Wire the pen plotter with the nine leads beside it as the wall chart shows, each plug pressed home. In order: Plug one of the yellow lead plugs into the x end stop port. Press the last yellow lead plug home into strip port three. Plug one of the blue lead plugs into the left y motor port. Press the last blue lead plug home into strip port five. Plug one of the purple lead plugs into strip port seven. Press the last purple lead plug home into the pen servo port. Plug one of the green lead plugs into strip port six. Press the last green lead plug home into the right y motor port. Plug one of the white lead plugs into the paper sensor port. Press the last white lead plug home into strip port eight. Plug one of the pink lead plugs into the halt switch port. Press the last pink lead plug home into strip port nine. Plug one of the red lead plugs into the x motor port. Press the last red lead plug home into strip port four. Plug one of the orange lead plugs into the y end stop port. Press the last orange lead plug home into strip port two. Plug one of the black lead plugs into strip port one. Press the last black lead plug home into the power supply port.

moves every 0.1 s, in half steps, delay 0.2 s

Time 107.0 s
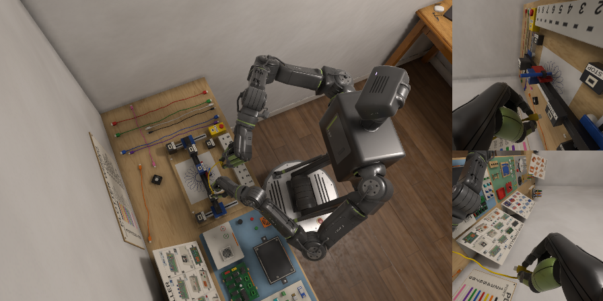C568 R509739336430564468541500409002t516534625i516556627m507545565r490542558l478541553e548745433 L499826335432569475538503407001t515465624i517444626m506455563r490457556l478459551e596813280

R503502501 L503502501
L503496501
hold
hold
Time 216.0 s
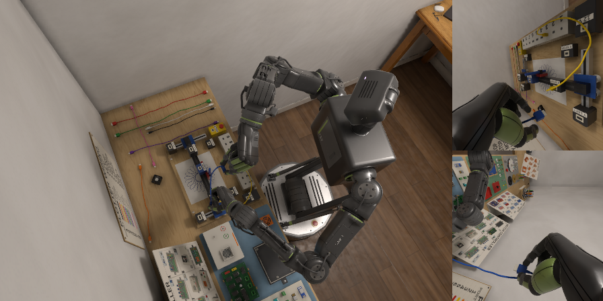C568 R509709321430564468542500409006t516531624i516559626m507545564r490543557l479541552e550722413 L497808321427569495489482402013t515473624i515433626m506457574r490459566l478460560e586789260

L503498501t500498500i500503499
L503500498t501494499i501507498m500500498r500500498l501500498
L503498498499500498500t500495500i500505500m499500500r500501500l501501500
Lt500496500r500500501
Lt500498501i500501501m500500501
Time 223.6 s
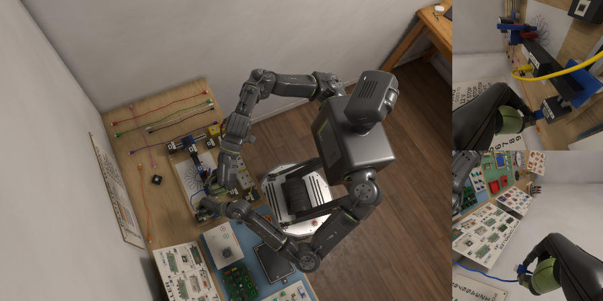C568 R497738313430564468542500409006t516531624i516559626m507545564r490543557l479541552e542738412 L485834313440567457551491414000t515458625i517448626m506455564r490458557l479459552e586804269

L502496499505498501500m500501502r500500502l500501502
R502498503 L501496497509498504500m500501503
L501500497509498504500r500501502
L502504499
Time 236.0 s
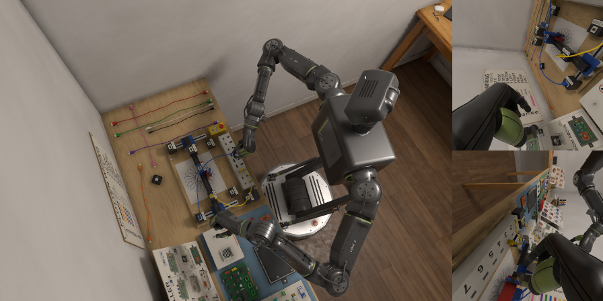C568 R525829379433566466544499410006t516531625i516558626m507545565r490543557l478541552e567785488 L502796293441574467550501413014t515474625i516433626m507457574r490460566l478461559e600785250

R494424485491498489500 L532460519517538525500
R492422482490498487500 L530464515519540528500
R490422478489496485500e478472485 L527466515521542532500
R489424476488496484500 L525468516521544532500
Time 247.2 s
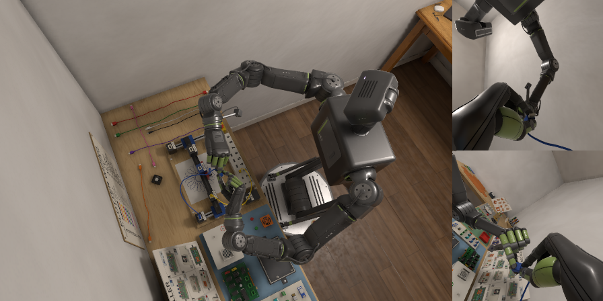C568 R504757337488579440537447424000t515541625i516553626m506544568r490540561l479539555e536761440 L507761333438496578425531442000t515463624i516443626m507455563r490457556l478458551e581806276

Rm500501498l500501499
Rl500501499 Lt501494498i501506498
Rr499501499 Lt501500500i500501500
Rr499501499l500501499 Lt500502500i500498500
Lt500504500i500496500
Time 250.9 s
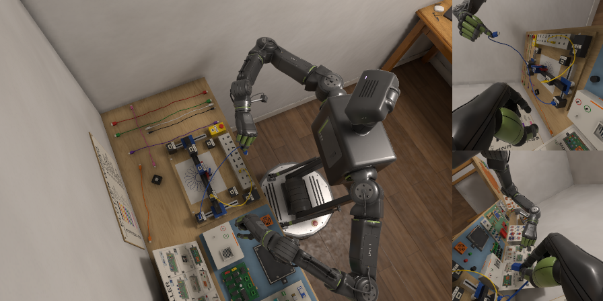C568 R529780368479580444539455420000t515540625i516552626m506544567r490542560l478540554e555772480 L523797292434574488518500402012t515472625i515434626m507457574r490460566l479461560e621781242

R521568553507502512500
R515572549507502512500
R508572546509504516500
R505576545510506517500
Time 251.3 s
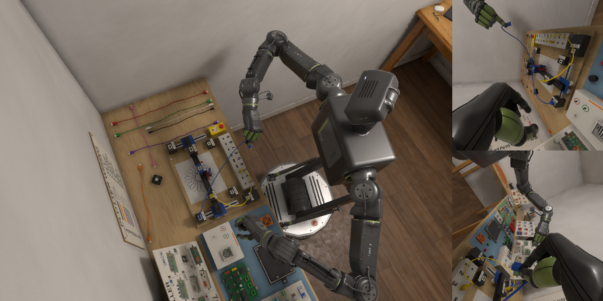C568 R535794379471580448541461417000t515540625i517552626m506544565r490543558l478541553e568775491 L523797292434574488518500402012t515472625i515434626m507457574r490460566l479461560e621781242

R502576540511506519500
R498576536513506523500
R489576525516508528500
R480572509518510531500
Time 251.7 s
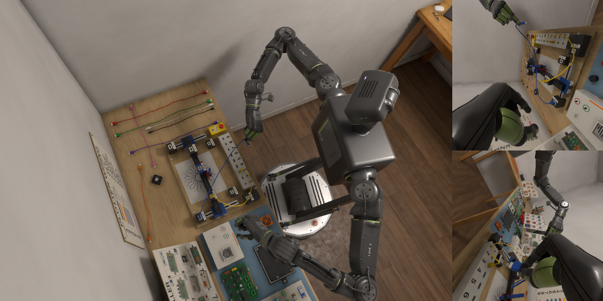C568 R535810389459579455542472414000t515540625i517552626m506544565r490543558l478541553e578776497 L523797292434574488518500402012t515472625i515434626m507457574r490460566l479461560e620781242

R475558484516508528500
R474540462510504517500
R476530454505502509500
R481528460e460526467
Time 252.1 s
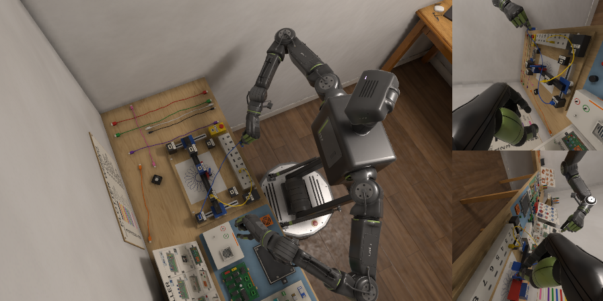C568 R531826391441574466541491409000t515540625i517552626m506544565r490543558l478541553e578779496 L523797292434574488518500402012t515472625i515434626m507457574r490460566l479461560e620781242

R487524470
R490520478
R495516487
hold
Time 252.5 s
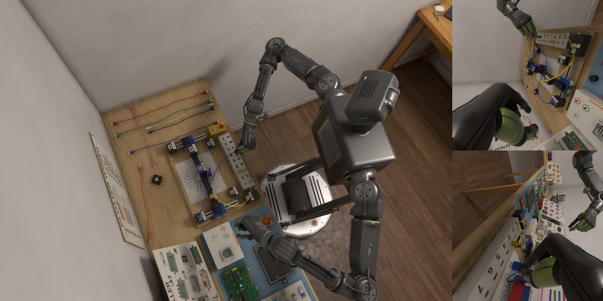C568 R526832383438572469540495409000t515540625i517551626m506544565r490543558l478541553e569785489 L522797292434574488518500402012t515472625i515434626m507457574r490460566l479461560e621780242

hold
hold
hold
hold
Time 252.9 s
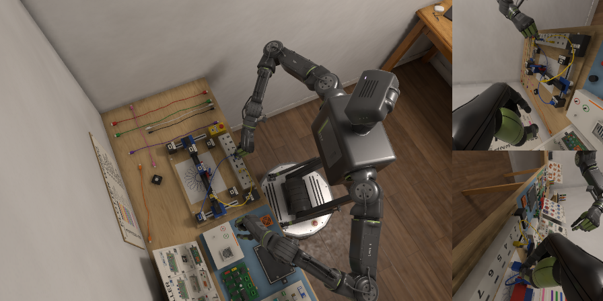C568 R525834381438572469540495409000t515540625i517551626m506544565r490543558l478541553e568787488 L523797292434574488518500402012t515472625i515434626m507457574r490460566l479461560e621780242

hold
hold
hold
hold
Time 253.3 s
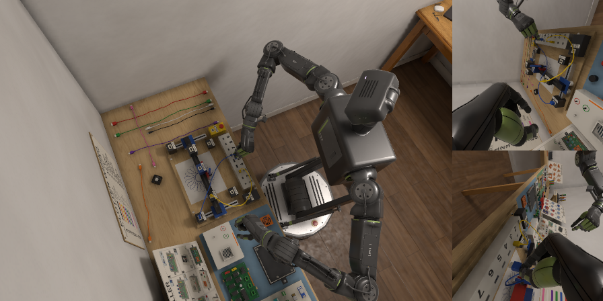C568 R525834381438572469540495409000t515540625i517551626m506544565r490543558l478541553e568787488 L523797292434574488518500402012t515472625i515434626m507457574r490460566l479461560e621781242

hold
R501502502499496503500
R500506500500492504500
R500508500499488505500
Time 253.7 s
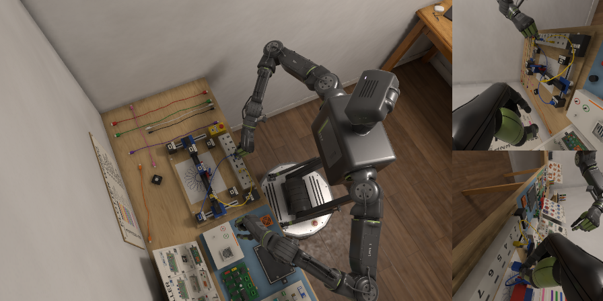C568 R525834381438572469540495409000t515540625i517551626m506544565r490543558l478541553e568787488 L523797292434574488518500402012t515472625i515434626m507457574r490460566l479461560e621781242

R499510498500484507500
R498510501500484507500
R500510500500486507500
R500506500500488507500
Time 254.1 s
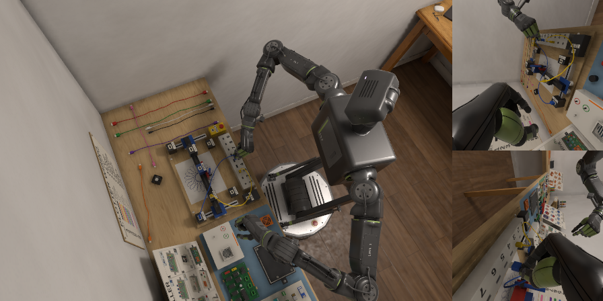C568 R524836381438569463548496412000t515540625i517551626m506544565r490543558l478541553e567786488 L523797292434574488518500402012t515472625i515434626m507457574r490460566l479461560e621781242

R502504499499490505500
R500502500
hold
hold
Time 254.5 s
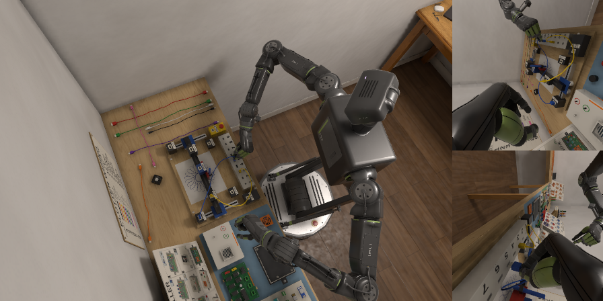C568 R524838380439566457556498417000t515540625i517551626m506544565r490543558l478541553e567786487 L523797292434574488518500402012t515472625i515434626m507457574r490460566l479461560e621781242

hold
hold
hold
R503498501
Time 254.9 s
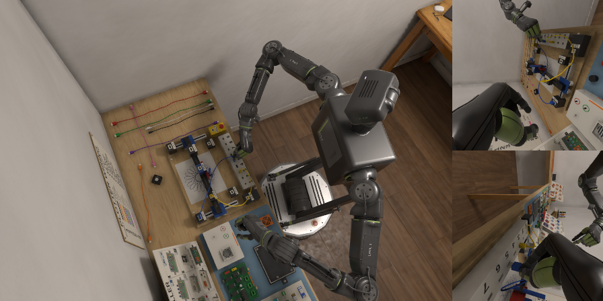C568 R524838380439566457556498417000t515540625i517551626m506544565r490543558l478541553e567787487 L523797292434574488518500402012t515472625i515434626m507457574r490460566l479461560e621781242

R503500501501496502500
R503502501501490502500
R503502501500490500500
R503502501499496498500
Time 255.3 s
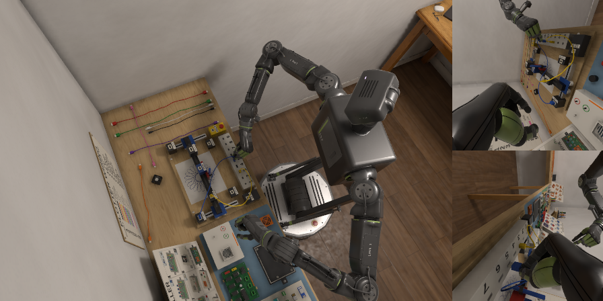C568 R524838380439566456557498418000t515540625i517551626m506544565r490543558l478541553e567787487 L523797292434574488518500402012t515472625i515434626m507457574r490460566l479461560e621781242

R501504502t500508498i501493498
R502504503497502499500t500507498m500500501r500500501
R502504503t500508498
R501504502499502498500t500508497i501491497
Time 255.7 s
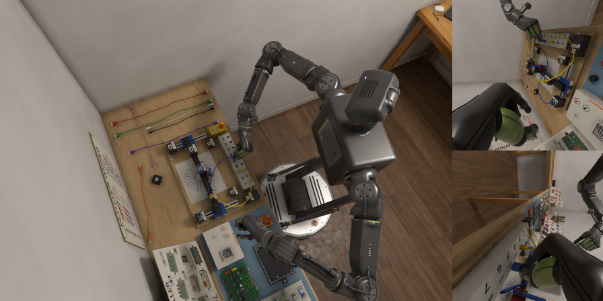C568 R524839380441566453561498420000t515540625i517551626m506544565r490543558l478541553e567788487 L523797292434574488518500402012t515472625i515434626m507457574r490460566l479461560e621780242

hold
Rt501509497m500500499r500500499
hold
R502506503501500495500
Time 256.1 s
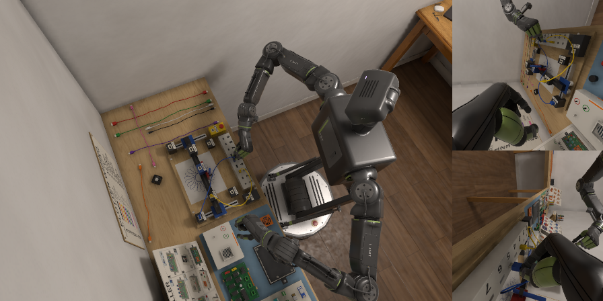C568 R524839380441566453560496420000t515541625i516552626m506544565r490543558l478541553e567788487 L523797292434574488518500402012t515472625i515434626m507457574r490460566l479461560e621781242

R500510504502498483500
R499512505507496475500e484498488
R500510507511490475500
R497510506513484483500
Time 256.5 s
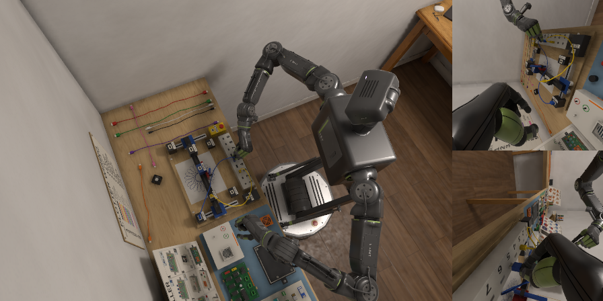C568 R524839380444568453560493420000t515541625i516552626m506544565r490542558l478541553e567788486 L523797292434574488518500402012t515472625i515434626m507457574r490460566l479461560e620781242

R496510505508482491500
R499510505502488496500
R502508508502494499500t503507498i502490497
hold
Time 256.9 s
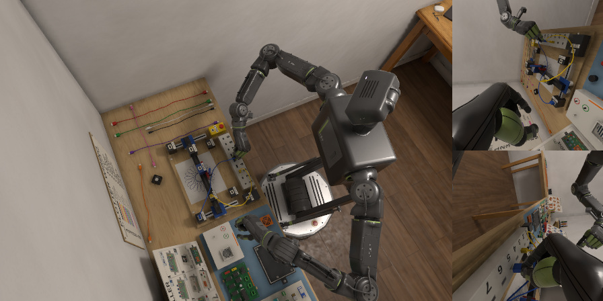C568 R524840380458577452567491426000t513542624i516553626m506544565r490542558l478541553e562788483 L523797292434574488518500402012t515472625i515434626m507457574r490460566l479461560e620781242

R500508504
hold
hold
R500508507
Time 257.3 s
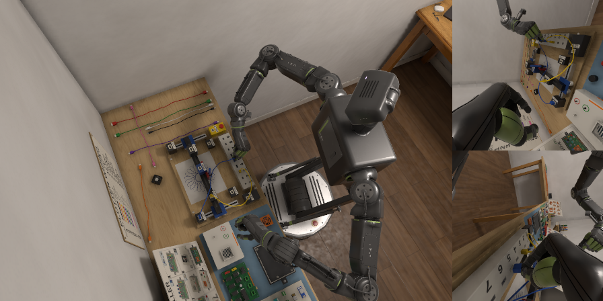C568 R524840380459577451569490428000t513542624i516553626m506544565r490542558l478541553e562788483 L523797292434574488518500402012t515472625i515434626m507457574r490460566l479461560e621781242

hold
hold
R500512507501514497500i502489496
R501514509498528497500t503508497m500501499r500500499l501500499
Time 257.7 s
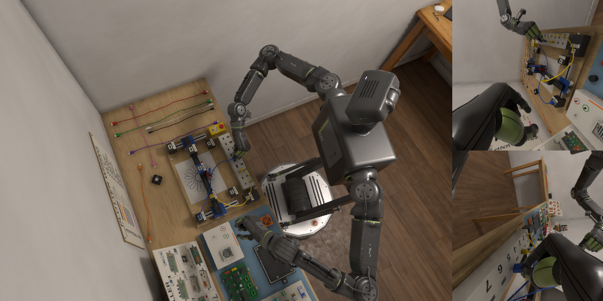C568 R524840380460577451569490428000t513542624i517553626m506544565r490542558l478541553e562788483 L523797292434574488518500402012t515472625i515434626m507457574r490460566l479461560e620781242

R500514512498532497500i502488496
R500514512501526497500l500500499
R499512510502516499500m500500499
Rr499501499
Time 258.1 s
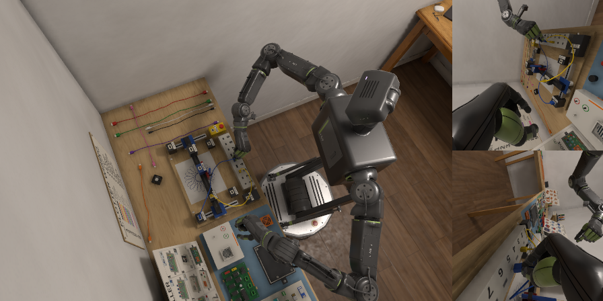C568 R524840380454577456557488419000t513545623i516556627m506545564r490542557l479541552e564788485 L523797292434574488518500402012t515472625i515434626m507457574r490460566l479461560e620781242

hold
hold
R496514509497516495500t503507498i502484495
R494518510492528491500t503508497i502483494e507494508
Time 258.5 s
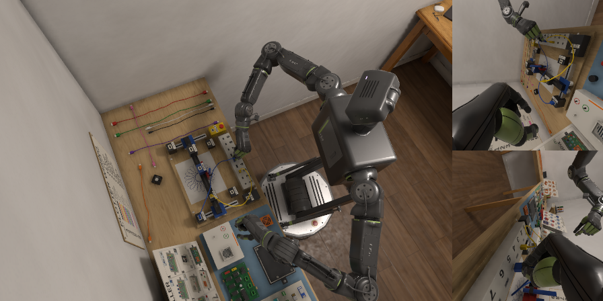C568 R524840381451577459552487415000t513545623i516556627m506545563r490543556l478541551e565787486 L523797292434574488518500402012t515472625i515434626m507457574r490460566l479461560e620781242

R496518514491522492500i503483494e508498507
R498516513494510494500
R496516509
R495516507
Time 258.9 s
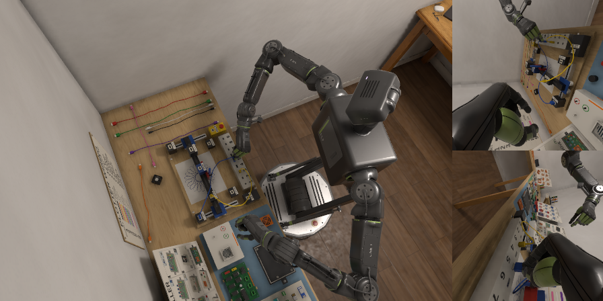C568 R524840381449576460540480411000t513545623i516555626m506545563r489543556l478541551e566786487 L523797292434574488518500402012t515472625i515434626m507457574r490460566l479461560e620781242

R498516508
R502516511
R501516509t503509497
R498516508
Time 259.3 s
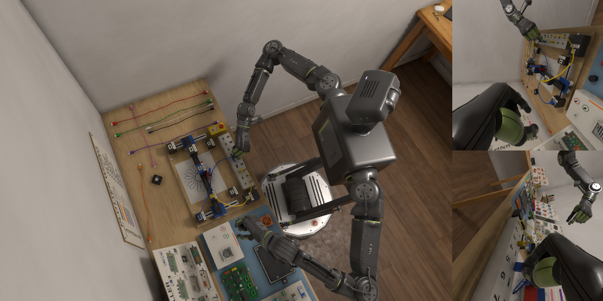C568 R523840381449576460539478410000t513545623i516554626m506545563r489543556l478541551e566786487 L523797292434574488518500402012t515472625i515434626m507457574r490460566l479461560e620781242

hold
R501516509
hold
hold
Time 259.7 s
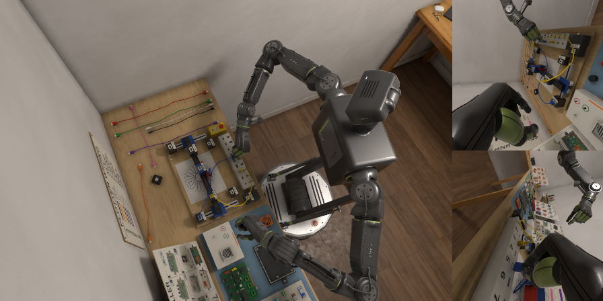C568 R523840381449576460539478410000t513544623i516554626m506545563r489543556l478541551e567786487 L523797292434574488518500402012t515472625i515434626m507457574r490460566l479461560e620781242

R502518511496504493500t503511496i502483494
R502520511490506490500i503483494
R504520511489506488500
R507520508492502491500
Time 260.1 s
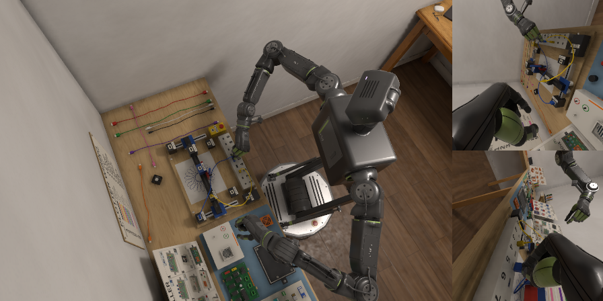C568 R523841381450576458537474411000t512544623i516554626m506545563r489543556l478541551e567787488 L523797292434574488518500402012t515472625i515434626m507457574r490460566l479461560e620781242

R506520506496500493500
R499518503
R500516504
hold
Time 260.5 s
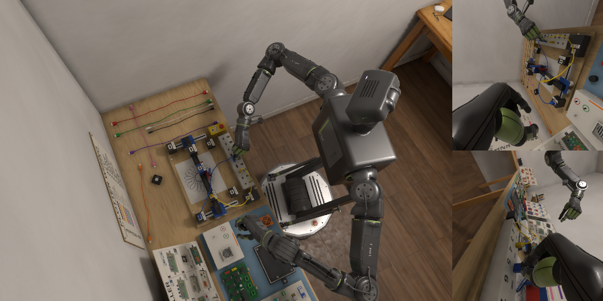C568 R524841382453575453534466412000t514544623i519554626m506545563r489543556l478541551e571791488 L523797292434574488518500402012t515472625i515434626m507457574r490460566l479461560e620781242

hold
R499516505
hold
R500516504
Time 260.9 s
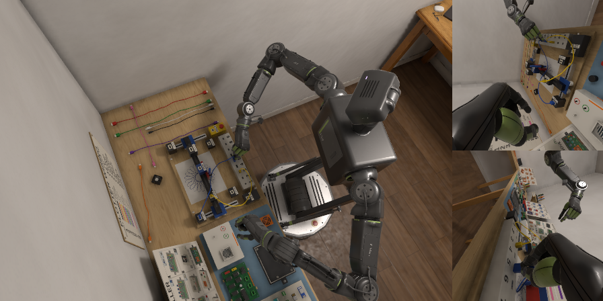C568 R524841382453575453534466412000t514544623i519554626m506545563r489543556l478541551e571792488 L523797292434574488518500402012t515472625i515434626m507457574r490460566l479461560e620781242

hold
hold
hold
R501510502
R504504500
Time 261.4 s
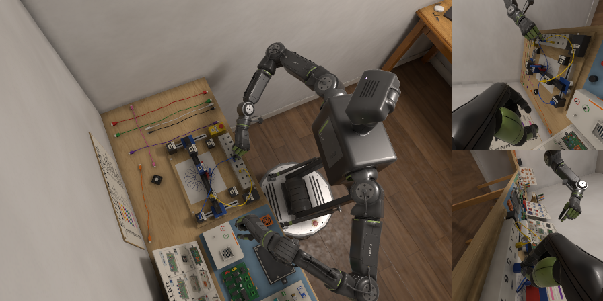C568 R524841381453575453534466412000t514544623i519554626m506545563r489543556l478541551e571792488 L523797292434574488518500402012t515472625i515434626m507457574r490460566l479461560e620781242

R503502498t502505498i499488496m500500502r500499501l501500501
R503500498t501495500i497500498m500500506r501496504l501498503
R503498498t501487501i497510500m500497509r501498508l501498505
R504496500t502487501i497513500m500499508r500499507
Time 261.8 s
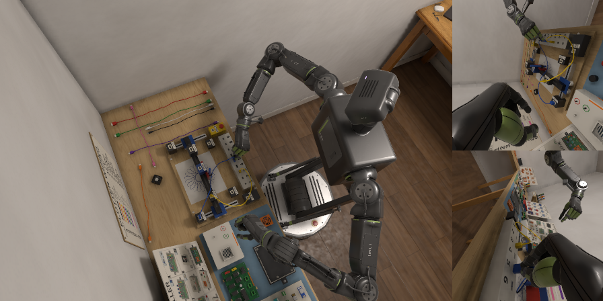C568 R524841381454576454534467412000t514543624i518553626m506545564r490543557l478541552e570791488 L523797292434574488518500402012t515472625i515434626m507457574r490460566l479461560e620781242

R508488502504500502500t502486501i497513499m500500506r500500505
R515482505509500504500t502491500i499505499m500500502l500500502
R518476503514500508500t500498500i500501500m500500502r500500502e481446504
R522476501519498510500t500502500i500499501l500500502
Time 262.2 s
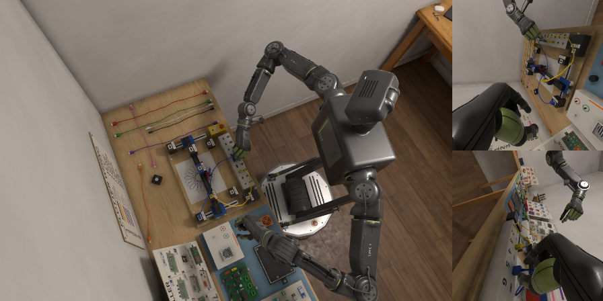C568 R525840381453576455534469411010t515529624i515564625m506544573r490540564l479539556e569789488 L523797292434574488518500402012t515472625i515434626m507457574r490460566l479461560e621781242

R522474501526498513500
R520470502531500514500i500499500l500500502
R516456507526500513500
R513444515516498512500
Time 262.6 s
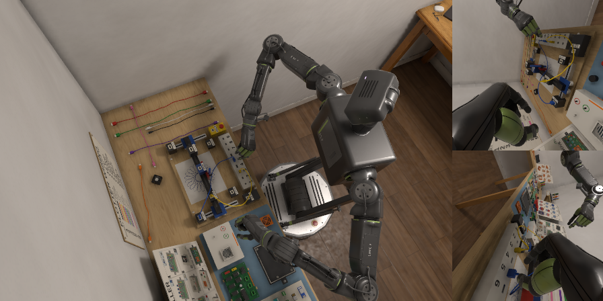C568 R529835382447578468537487408009t515529624i515564626m507543575r490540566l478539558e566779489 L523797292434574488518500402012t515472625i515434626m507457574r490460566l479461560e621781242

R507442524506496510500l501500500
R503448529501496509500
R500456528498496508500
R500468523
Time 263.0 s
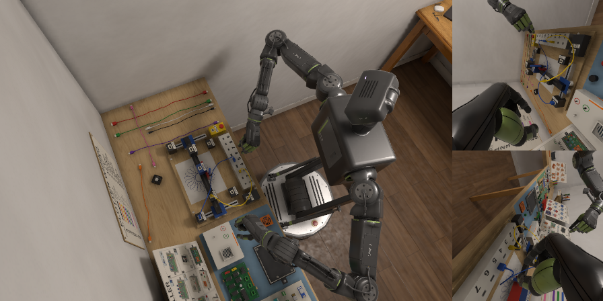C568 R531824386441577475539500408009t515530624i515564626m507543575r490540566l479539560e567774491 L523797292434574488518500402012t515472625i515434626m507457574r490460566l479461560e621781242

R501482513499498503500
R500494504
hold
hold
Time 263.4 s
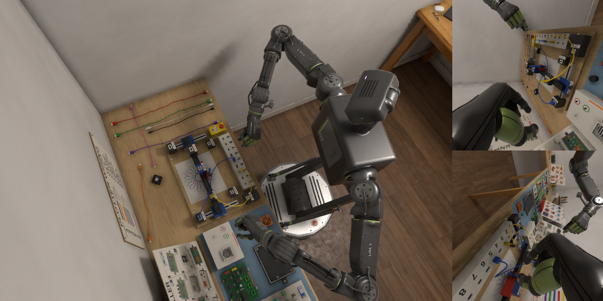C568 R530818390439574473541500409009t515530624i515564626m507543575r490540566l479539559e573771495 L523797292434574488518500402012t515472625i515434626m507457574r490460566l479461560e621781242

hold
hold
R509482504
R517466509
R521452513
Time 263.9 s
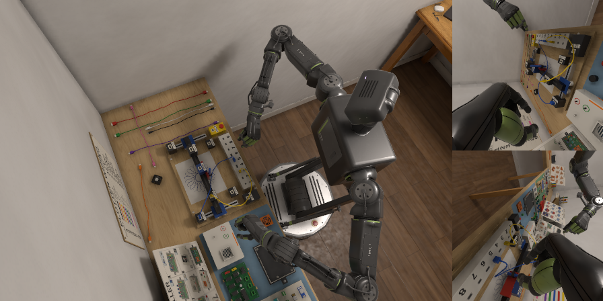C568 R530818390439574473541500409009t515530624i515564626m507543575r490540566l479539559e573771495 L523797292434574488518500402012t515472625i515434626m507457574r490460566l479461560e621781242

R519444512498500501500
R500446507
R475456501
R455474494
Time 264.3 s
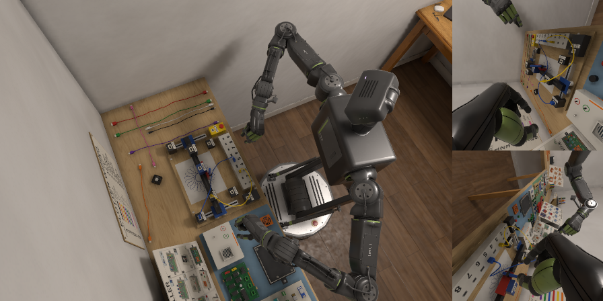C568 R534809392439574472541500409009t515530624i515564626m507543575r490540566l479539559e577768497 L523797292434574488518500402012t515472625i515434626m507457574r490460566l479461560e621781242

R447490492
R452496493
R465498495500500500500
R483498498
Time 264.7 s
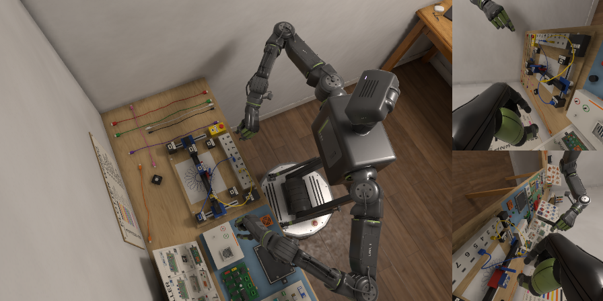C568 R525803391439574472541500409009t515530624i515564626m507543575r490540566l479539559e572767495 L523797292434574488518500402012t515472625i515434626m507457574r490460566l479461560e620781242

R496498500
hold
hold
B500500501
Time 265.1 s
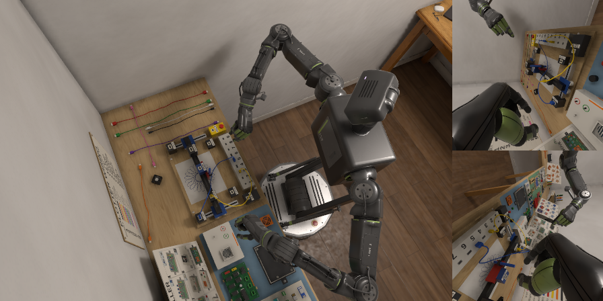C568 R520803390439574472541500409009t515530624i515564626m507543575r490540566l479539559e569768493 L523797292434574488518500402012t515472625i515434626m507457574r490460566l479461560e621781242

B502499508
B506496521
B511494536
B515492549
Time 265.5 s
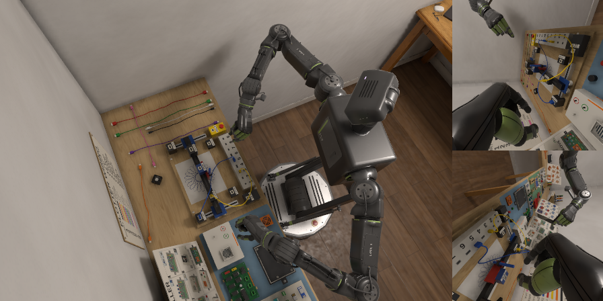C568 R519803389439574471543500410009t515530624i515564626m507543575r490540566l479539559e568768492 L524797290434574487520500402012t515472625i515434626m507457574r490460566l479461560e621781242

B518491560
B520489568
B521489572
B521489573
